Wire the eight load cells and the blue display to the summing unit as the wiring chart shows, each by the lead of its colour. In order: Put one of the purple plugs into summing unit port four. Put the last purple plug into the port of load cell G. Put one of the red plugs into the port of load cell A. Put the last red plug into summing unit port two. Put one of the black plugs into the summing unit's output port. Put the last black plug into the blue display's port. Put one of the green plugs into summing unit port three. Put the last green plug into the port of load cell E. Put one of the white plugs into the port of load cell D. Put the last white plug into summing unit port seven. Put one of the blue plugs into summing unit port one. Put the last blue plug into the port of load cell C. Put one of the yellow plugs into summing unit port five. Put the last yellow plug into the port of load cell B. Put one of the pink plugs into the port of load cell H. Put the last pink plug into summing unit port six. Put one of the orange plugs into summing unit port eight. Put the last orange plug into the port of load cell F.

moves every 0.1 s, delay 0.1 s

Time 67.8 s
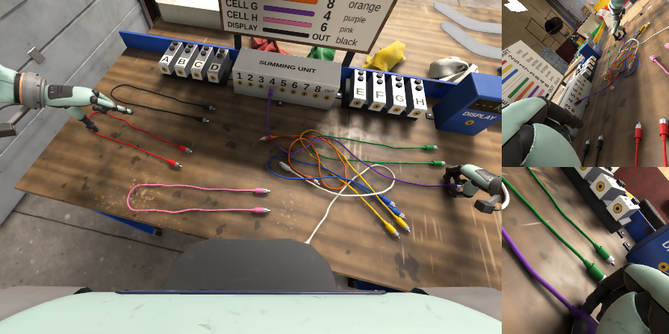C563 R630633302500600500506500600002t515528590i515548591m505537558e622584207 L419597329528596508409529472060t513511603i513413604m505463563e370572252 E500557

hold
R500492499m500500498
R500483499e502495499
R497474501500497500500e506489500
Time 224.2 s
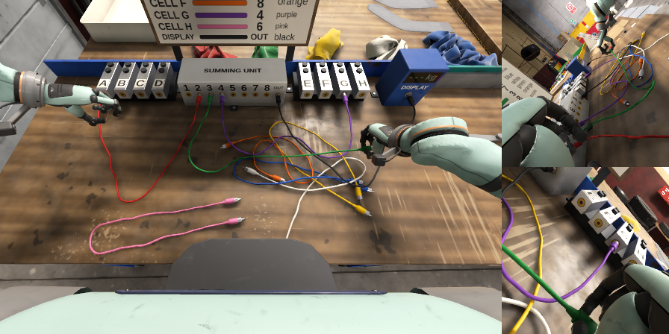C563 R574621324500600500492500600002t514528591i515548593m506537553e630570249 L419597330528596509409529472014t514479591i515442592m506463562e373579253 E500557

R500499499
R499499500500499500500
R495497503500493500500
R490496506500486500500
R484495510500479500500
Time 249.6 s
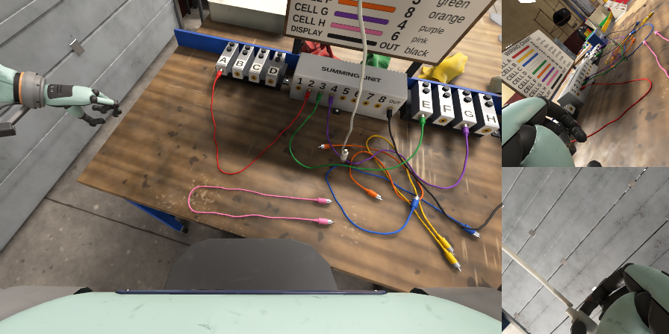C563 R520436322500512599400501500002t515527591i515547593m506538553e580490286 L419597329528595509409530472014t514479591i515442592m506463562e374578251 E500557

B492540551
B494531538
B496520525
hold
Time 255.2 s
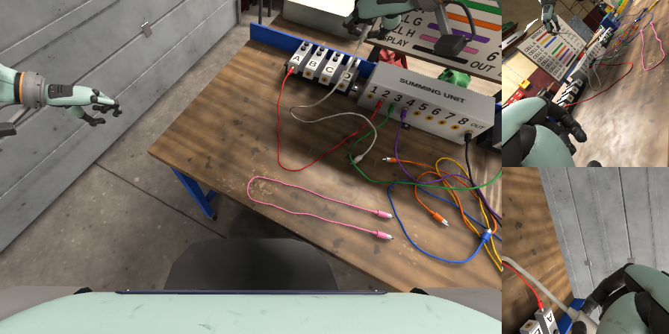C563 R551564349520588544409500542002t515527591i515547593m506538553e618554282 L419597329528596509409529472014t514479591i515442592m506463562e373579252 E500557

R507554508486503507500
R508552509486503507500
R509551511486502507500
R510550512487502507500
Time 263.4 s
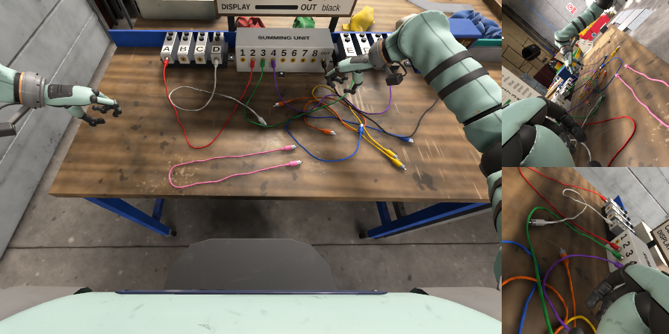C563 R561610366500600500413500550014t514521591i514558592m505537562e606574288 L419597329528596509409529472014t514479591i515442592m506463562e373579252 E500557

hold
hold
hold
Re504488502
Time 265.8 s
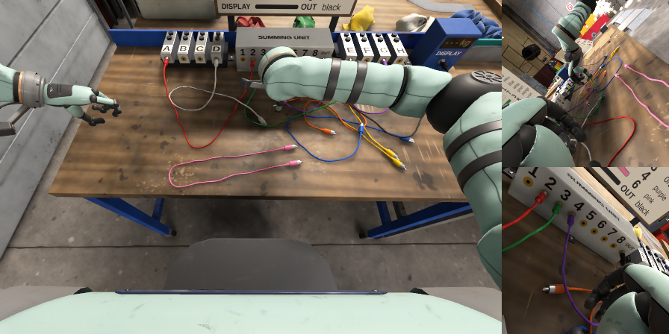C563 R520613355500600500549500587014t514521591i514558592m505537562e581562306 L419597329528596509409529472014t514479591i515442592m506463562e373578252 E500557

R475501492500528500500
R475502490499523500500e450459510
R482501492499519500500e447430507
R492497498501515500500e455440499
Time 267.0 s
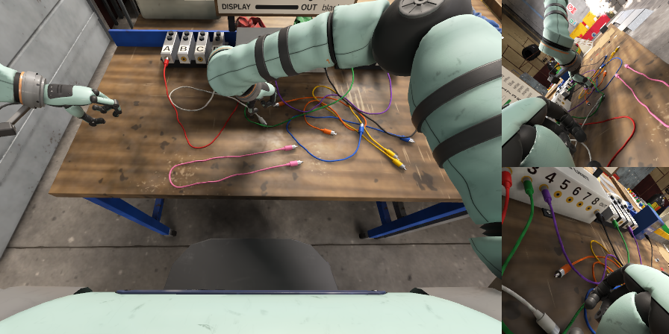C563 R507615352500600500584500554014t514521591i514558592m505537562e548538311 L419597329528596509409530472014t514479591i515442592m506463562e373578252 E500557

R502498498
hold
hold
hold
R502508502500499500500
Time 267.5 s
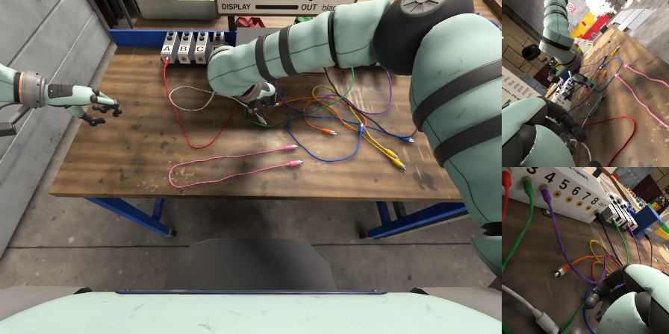C563 R507614352500600500584500554014t514521591i514558592m505537562e548537311 L419597329528596509409529472014t514479591i515442592m506463562e373578252 E500557

R503518506501497500500
R504523509501496500500
R505524509500497500500
R503521505500498501500
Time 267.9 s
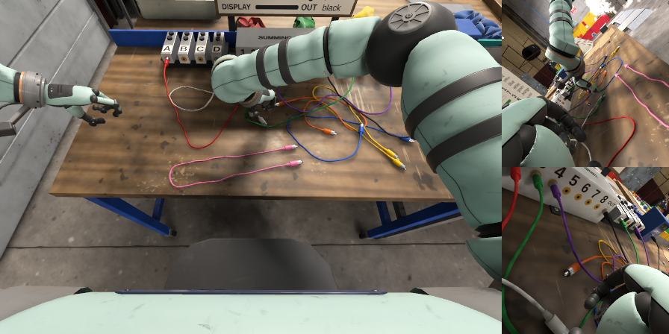C563 R508621354500600500582500557014t514521591i514558592m505537562e548543311 L419597329528596509409529472014t514479591i515442592m506463562e373578252 E500557

R502516502501498501500
R502513500501499500500
R501511499
R501506499
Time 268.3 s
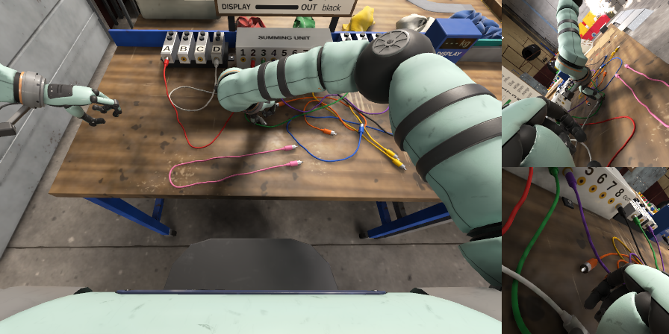C563 R508630356500600500581500559014t514521591i514558592m505537562e547550311 L419597329528596509409529472014t514479591i515442592m506463562e373578252 E500557

hold
hold
Rt500503500i500497500
Rt500505500i500495500
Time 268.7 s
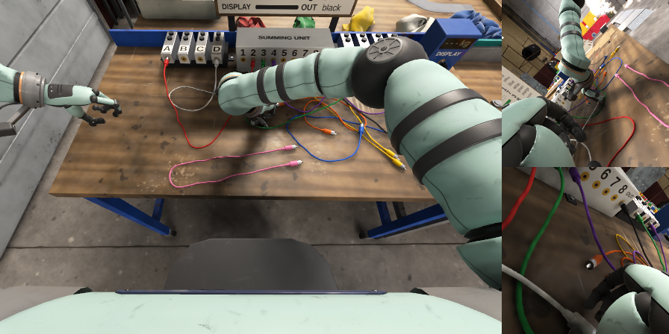C563 R508632356500600500581500559014t514521591i514558592m505537562e547552311 L419597329528596509409529472014t514479591i515442592m506463562e373578252 E500557

hold
Ri501495500
Ri501495500
Rt500501500i501495500
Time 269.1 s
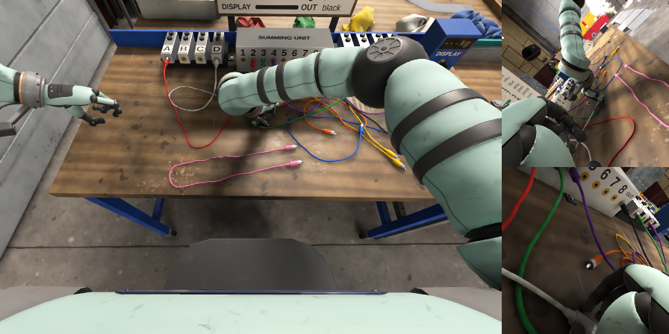C563 R508632356500600500581500559007t514525591i515554592m505537562e547552311 L419597329528596509409529472014t514479591i515442592m506463562e373578252 E500557

Rt500502500i500495500
Rt500503500i500495500
Rt500502498i500496498
Rt502511494i503488493m500500498
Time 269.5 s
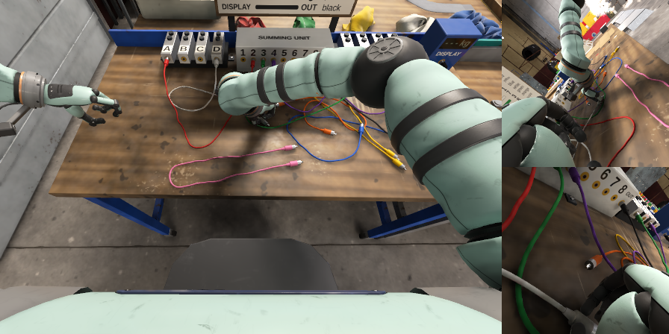C563 R508632356500600500581500559004t514526591i515549593m505537562e547552311 L419597329528596509409529472014t514479591i515442592m506463562e373578252 E500557

Rt502519488i504481486m500500497
Rt503522487i505480485
Rm500500497
Rt503522486i505480485m500500497
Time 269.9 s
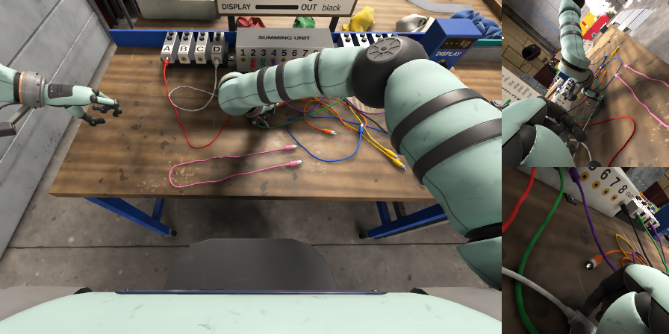C563 R508632356500600500581500559003t515526591i515548592m505537560e547552311 L419597329528596509409529472014t514479591i515442592m506463562e373578252 E500557

Rt503523485
Ri505479485m500500497
hold
hold
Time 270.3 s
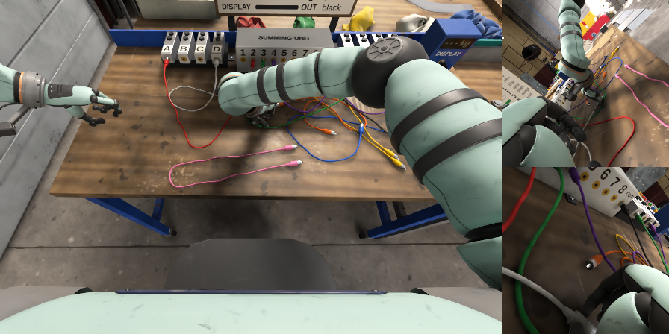C563 R508632356500600500581500559003t515526592i515548592m505537557e547552311 L419597329528596509409529472014t514479591i515442592m506463562e373578252 E500557

Rt503524484i505479483m500500498
Rt502522486i504481486
Rt501512493i502492493m500500502
Rt499500498i499505498m500500505
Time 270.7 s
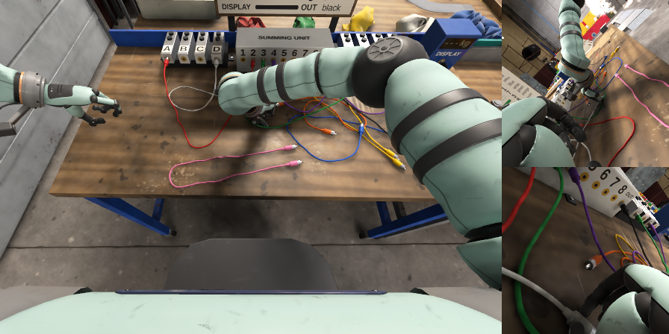C563 R508632356500600500581500559003t515526592i515547593m505537554e547551311 L419597329528596509409529472014t514479591i515442592m506463562e373578252 E500557

Rt499494500i498510499
Rt499493501i498511499m500500505
Rt499493501m500500502
Rt500498499i500503500m500500503
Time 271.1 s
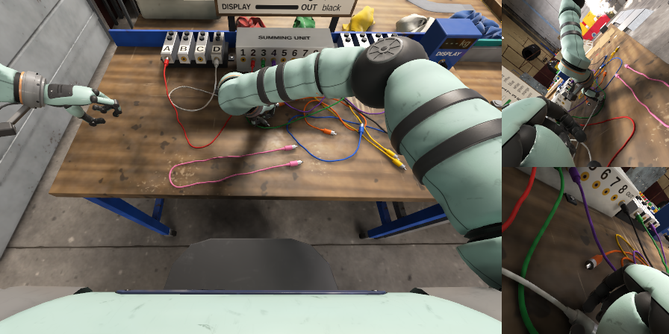C563 R508632356500600500581500559011t514523591i514555592m505537559e547552311 L419597329528596509409529472014t514479591i515442592m506463562e373579252 E500557

hold
R500499499i500499500
R500500500i500499500
R500501500t500505500i500495500
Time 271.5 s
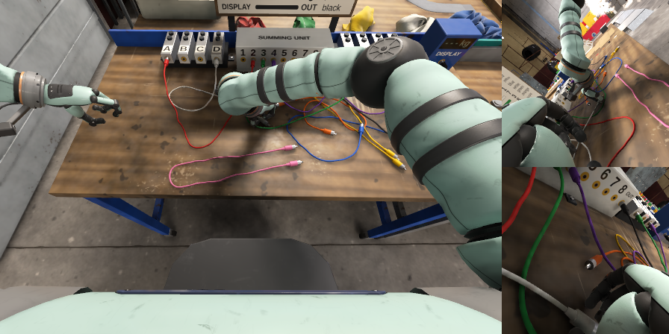C563 R508632356500600500581500559014t514521591i514559591m505537562e547552311 L419597329528596509409529472014t514479591i515442592m506463562e373578252 E500557

hold
Ri500495500
Ri500495500
Ri500495500
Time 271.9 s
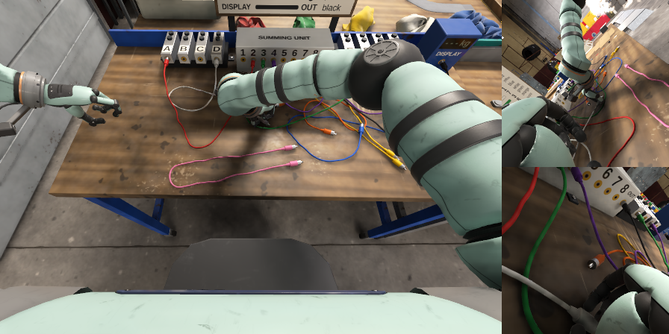C563 R508633357500600500581500559008t514525591i515554592m505537562e546552311 L419597329528596509409529472014t514479591i515442592m506463562e373578252 E500557

Rt500501500i500495500
Rt500502500i500495500
Rt501503498i501496498
Rt502512494i503488493m500500498
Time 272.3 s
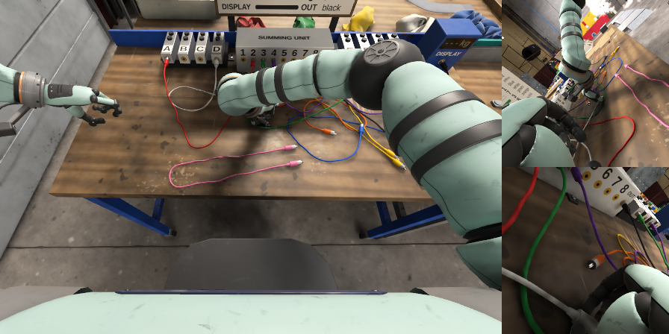C563 R508633357500600500581500559005t514526591i515550592m505537562e546552311 L419597329528596509409529472014t514479591i515442592m506463562e373578252 E500557

Rt502519489i504482487m500500497
Rt502521488i504481486
Rm500500497
Rm500500497
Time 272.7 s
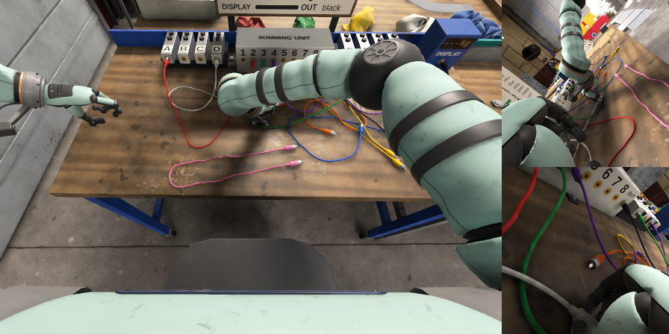C563 R508633357500600500581500559002t515528589i515548591m505537560e546552311 L419597329528596509409529472014t514479591i515442592m506463562e373578252 E500557

Ri504480486
Rm500500497
R499496502
R495493508t503520488m500500498
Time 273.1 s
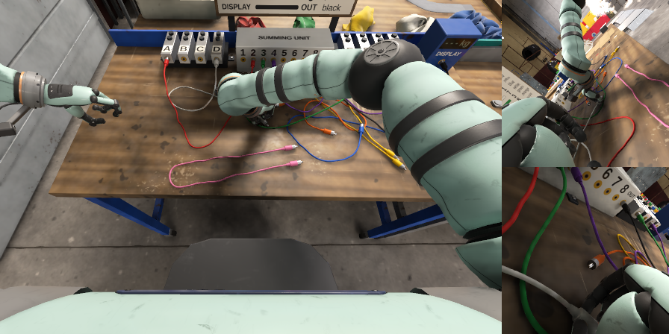C563 R508633357500600500581500559001t515529590i516548592m505537557e546552311 L419597329528596509409529472014t514479591i515442592m506463562e373578252 E500557

R494488509i505479485m500500498
R497481504
R500472500
R501464498m500501499
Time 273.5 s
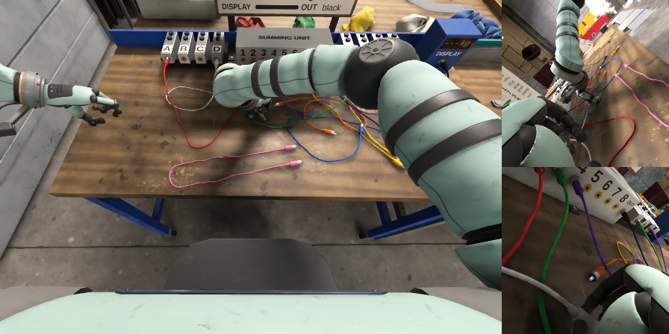C563 R506628360500600500581500559001t515528590i515548592m505537554e544551310 L419597329528596509409529472014t514479591i515442592m506463562e373578252 E500557

R502464498
R501470499
R501481499
R501491499
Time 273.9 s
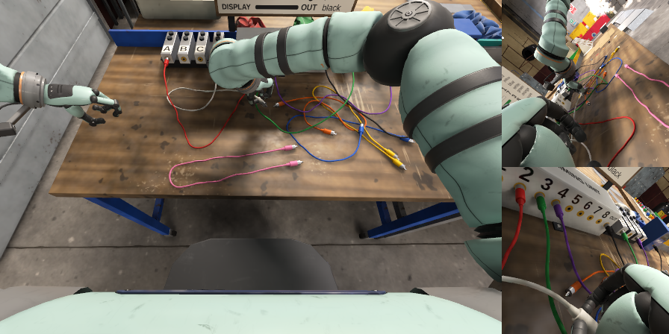C563 R506614360500600500581500559002t515528590i515548593m505538553e547541311 L419597329528596509409529472014t514479591i515442592m506463562e373579252 E500557

hold
hold
hold
hold
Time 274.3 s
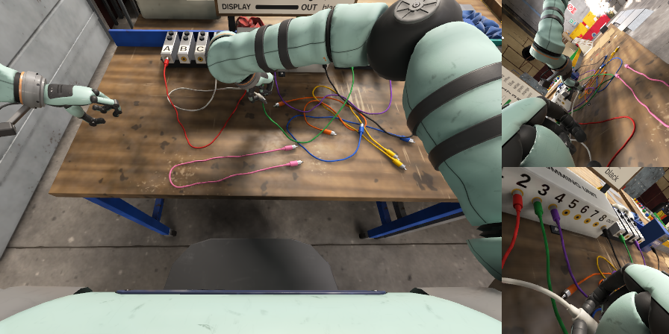C563 R506612360500600500581500559002t515528590i515548593m505538553e547540311 L419597329528596509409529472014t514479591i515442592m506463562e373578252 E500557

hold
hold
hold
B503499500
B513495499
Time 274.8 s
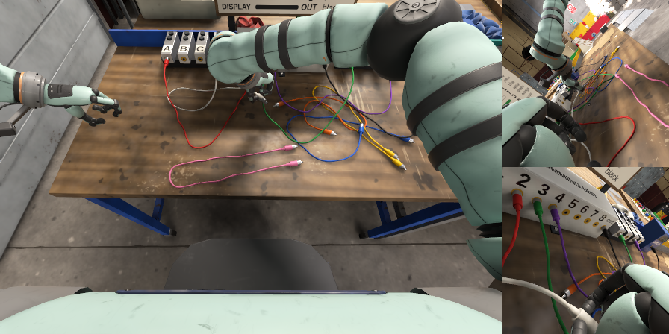C563 R506612360500600500581500559002t515528590i515548593m505538553e547540311 L419597329528596509409529472014t514479591i515442592m506463562e373578252 E500557

R502500501 B527491499
B540487498
B548484497
B552483498
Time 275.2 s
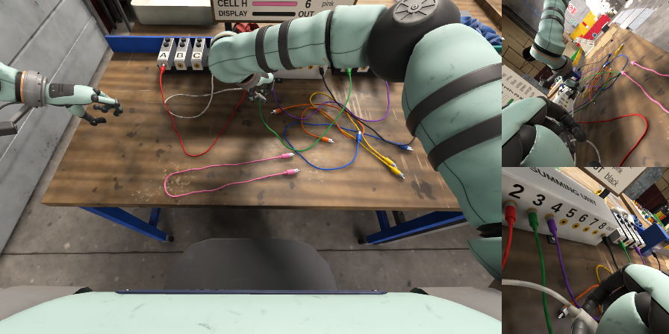C562 R506612361500600501581499559002t515528590i515548593m505538553e548540314 L420597331528595509409530472014t514479591i515442592m506463562e374579255 E500557

B552483498
B547484498
B538487498
B525492498
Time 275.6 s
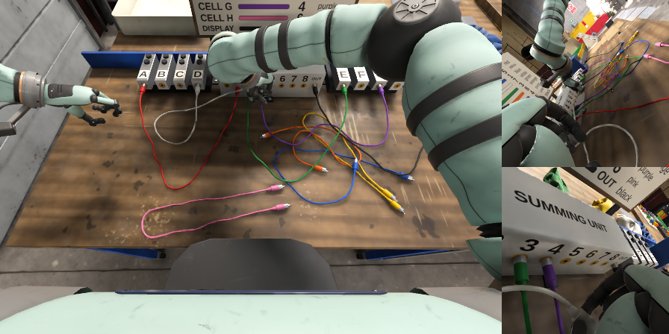C563 R506613359500600500581500559002t515528590i515548593m505538553e547540309 L419597329528596508409529472014t514479591i515442592m506463562e373578250 E500557

B511496499
hold
hold
hold
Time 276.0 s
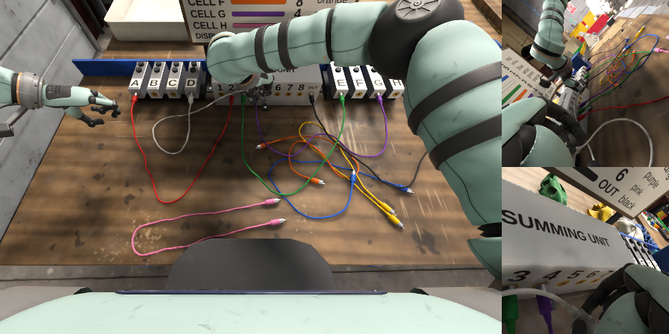C563 R506612359500600500581500559002t515528590i515548593m505538553e547539310 L419597328528596509409529472014t514479591i515442592m506463562e372578250 E500557

hold
hold
hold
hold
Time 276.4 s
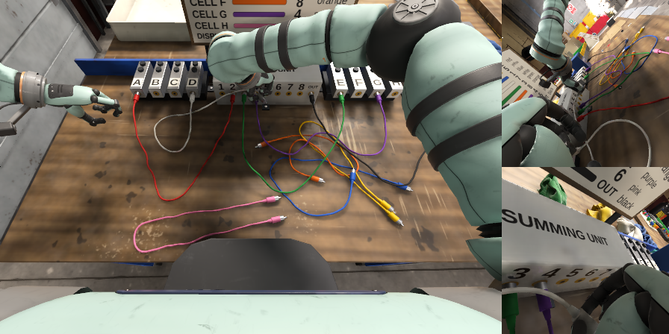C563 R506612360500600500581500559002t515528590i515548593m505538553e547540311 L419597329528596509409529472014t514479591i515442592m506463562e373579252 E500557

hold
R503498496500493500500
R506499496500485500500
R509500495500478500500
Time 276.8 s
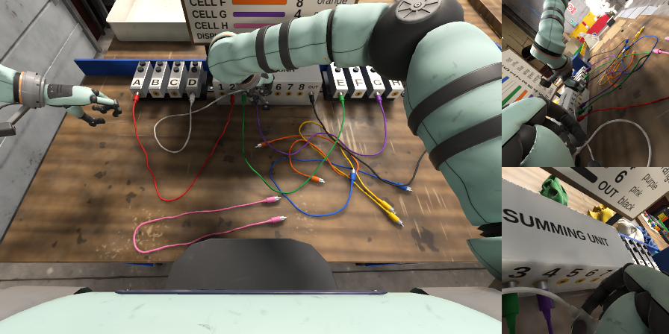C563 R506612360500600500578500562002t515528590i515548593m505538553e549540311 L419597329528596509409530472014t514479591i515442592m506463562e373578252 E500557

R510500494500472500500
R510499493500470501500
R510498493500470501500
R511499493500470500500
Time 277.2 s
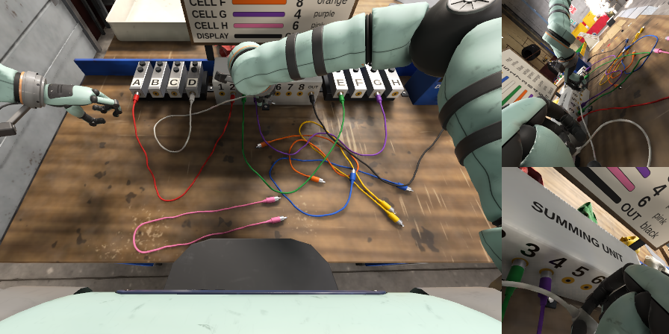C563 R510613357500600500548500588002t515528590i515548592m505538553e563539312 L419597329528596509409530472014t514479591i515442592m506463562e373578252 E500557

R511499493500469500500
R511499493500469500500
R511500493499470501500
R511500493499470501500
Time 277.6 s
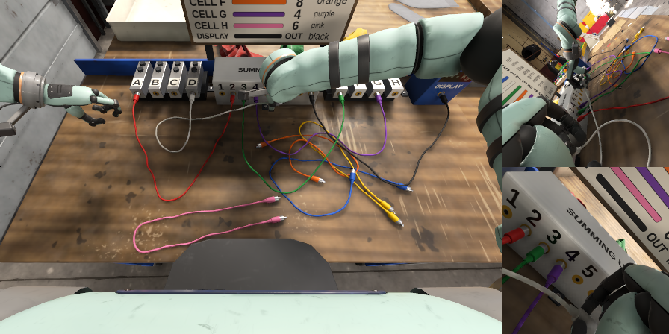C563 R514613355501600501503499600002t515528590i515548592m505538553e579540309 L419597329528596509409530472014t514479591i515442592m506463562e373579252 E500557

R511499493500469501500e527498489
R510499493500469501500
R510499494500470500500
R511500493499470500500
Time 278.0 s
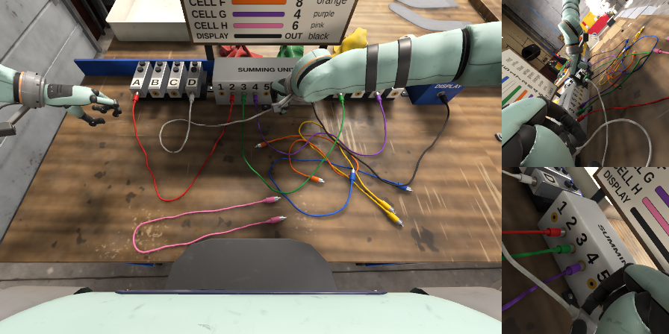C563 R518613352500600501457499590002t515528590i515548592m505538553e591540304 L419597329528596509409530472014t514479591i515442592m506463562e373579252 E500557

R511499493499469500500
R511499494499469501500
R511499495499470501500
R510499495500470500500
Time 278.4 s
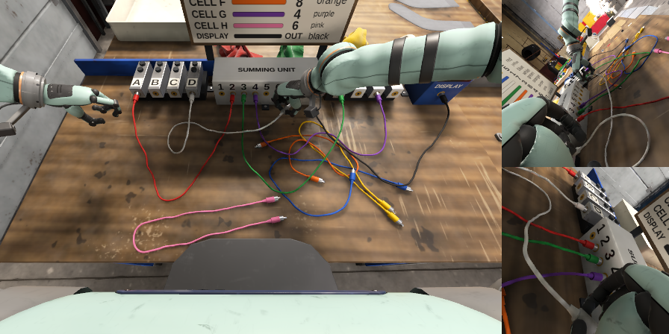C563 R522614349501600500421500561002t516528590i515548592m505538553e597536301 L419597329528596509409529472014t514479591i515442592m506463562e373579252 E500557

R510499493500470501500
R510499493499469501500
R510501496499471500500
R506508504500480500500
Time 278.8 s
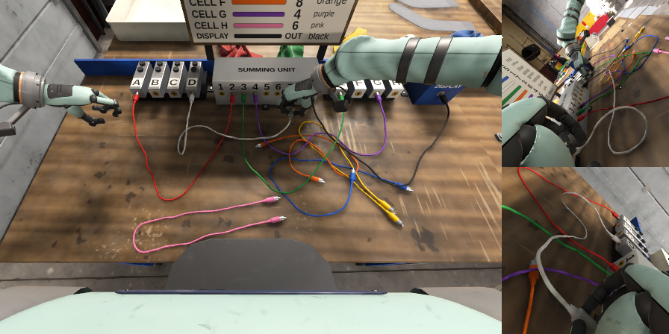C563 R526614347500600500402500520002t516528590i515548592m505538553e601545299 L419597329528596509409529472014t514479591i515442592m506463562e373579252 E500557

R503513511500490500500
R501509509500496500500
hold
hold
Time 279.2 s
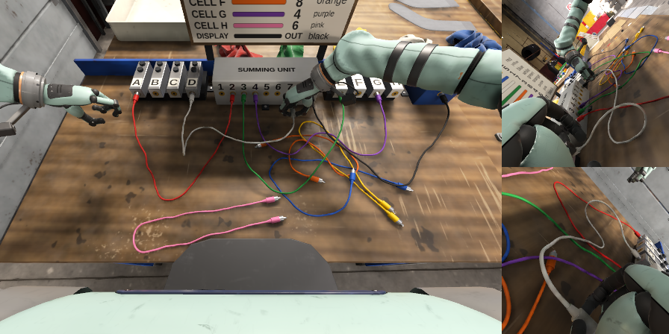C563 R528618350500600500400500500002t516528590i515548592m505538553e598553300 L419597329528596509409529472014t514479591i515442592m506463562e373578252 E500557

hold
R501502510501501500500
R501506522502501500500
R500508526502502500500
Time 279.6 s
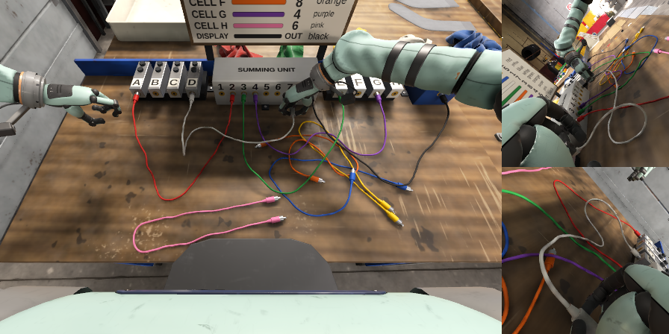C563 R528618352500600501400500500002t516528590i515548592m505538553e596553301 L419597329528596509409529472014t514479591i515442592m506463562e373579252 E500557

R500508526502502500500
R501504522
R501500516
R500499511t502521487i505479484
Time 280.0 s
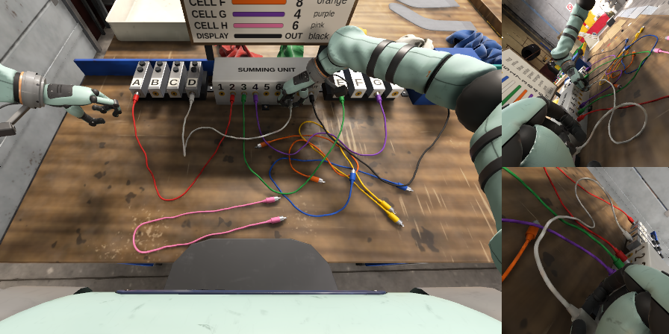C563 R528622363500600502400500502002t516528590i515548592m505538553e588558304 L419597329528596509409529472014t514479591i515442592m506463562e373578252 E500557

R501499509
R502499510
R503499512
hold
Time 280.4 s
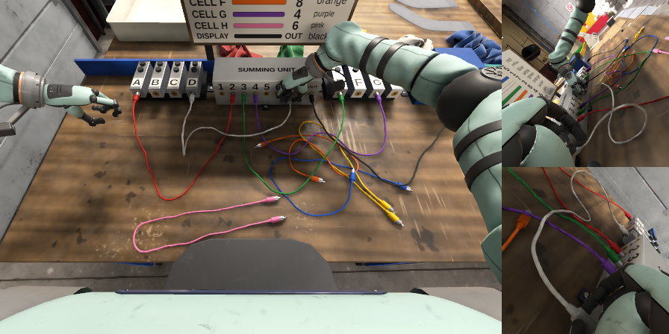C563 R528622368500600502400500502002t516528590i515548593m505538553e583560307 L419597329528596509409529472014t514479591i515442592m506463562e373579252 E500557

R503499506
hold
hold
R503499502
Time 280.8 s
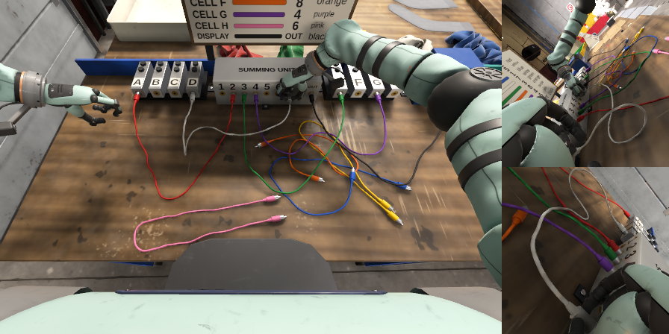C563 R528622370500600503400500502002t517529590i516548593m505538553e581561308 L419597330528596509409530472014t514479591i515442592m506463562e373579253 E500557

R503499499
R503499497
R502499496
hold
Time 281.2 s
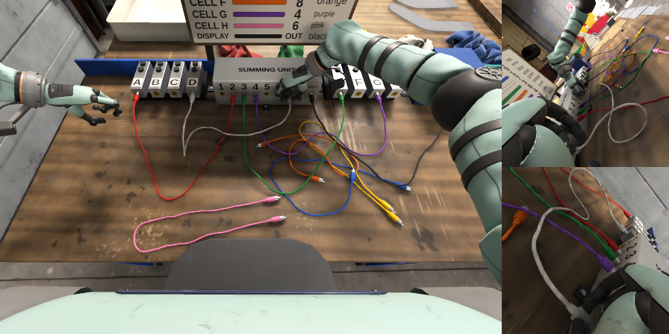C563 R528622369500600503400500502002t516529590i515548593m505538553e582560307 L419597330528596509409530472014t514479591i515442592m506463562e373579253 E500557

hold
hold
hold
R502499502
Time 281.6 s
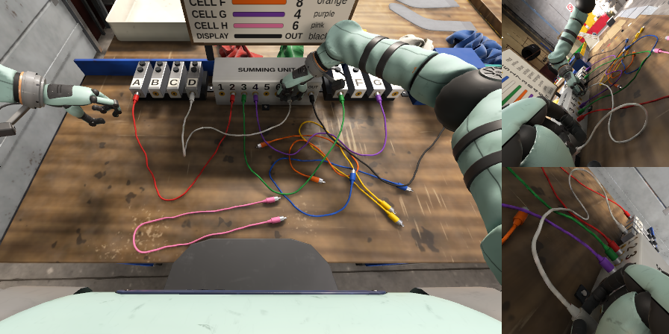C563 R528622368500600503400500502002t515529590i515548593m505538553e583560306 L419597329528596509409529472014t514479591i515442592m506463562e373578252 E500557

R503499505
R502498502
R502499498
R502499497
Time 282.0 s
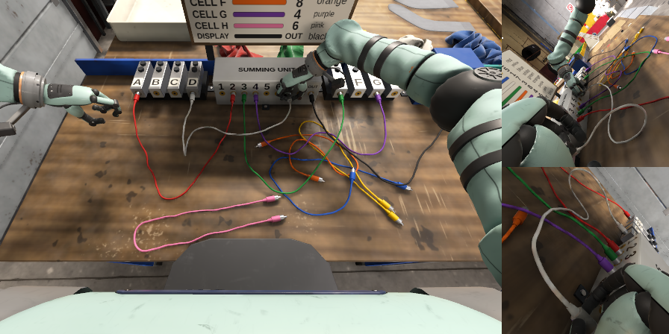C563 R528622370500600503400500502002t516529590i515548593m505538553e582561307 L419597330528596509409530472014t514479591i515442592m506463562e373579253 E500557

hold
hold
hold
Rt501511494i502488493
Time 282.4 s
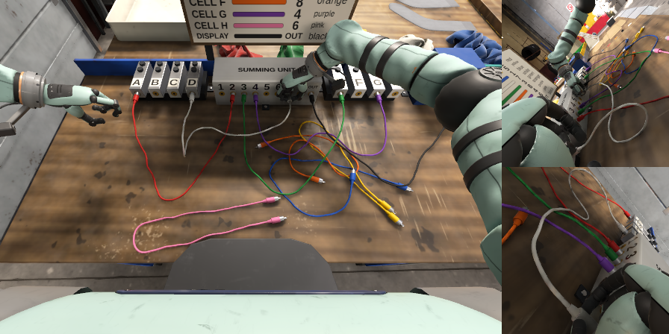C563 R528622368500600503400500502002t515529590i515548593m505538553e583560306 L419597329528596509409529472014t514479591i515442592m506463562e373578252 E500557

Rt501500500i500499500
Rt500499500i499501500
Rt500498500i498501500
Rt500498500i500501499
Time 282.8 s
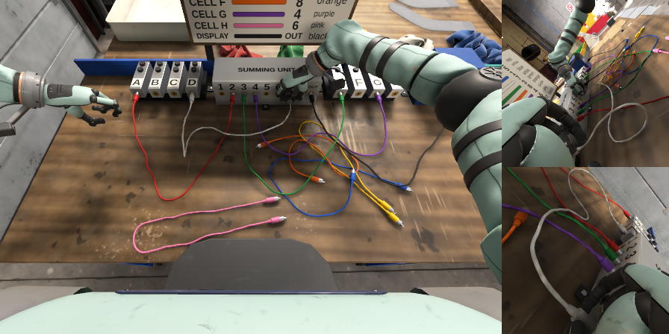C563 R528622368500600503400500502004t516527591i515550594m505538553e583560306 L419597329528596509409529472014t514479591i515442592m506463562e373578252 E500557

R501499499t500497500i500502499
Rt499494501i499506499m500499503
Rt499496500i499506498m500499506
Rt499499500i499503499m500498506
Rm500500505
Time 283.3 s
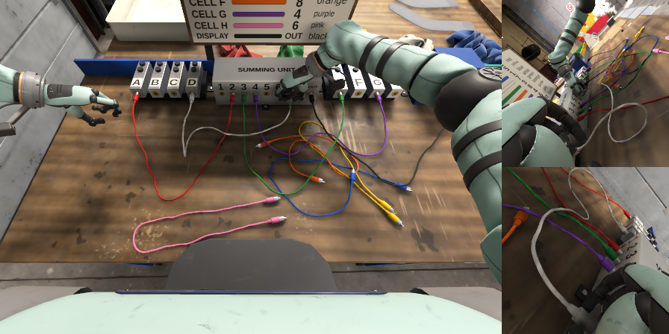C563 R528622368500600503400500502011t515522591i515555592m505537556e583560306 L419597329528596509409529472014t514479591i515442592m506463562e373578252 E500557

R501493497t500502500i500499500m500500504
R501484493i500499500
R501477486t500498500i500502500
R501475477498500500500t499497500e521480494
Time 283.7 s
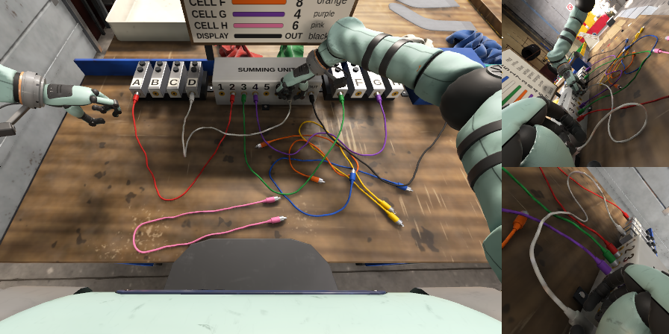C563 R528619367500600503400500503010t515524591i514555592m505536561e585558306 L419597329528596509409529472014t514479591i515442592m506463562e373578252 E500557

R501478473
R501483476498500500500
R501488484498500501500
R500494492
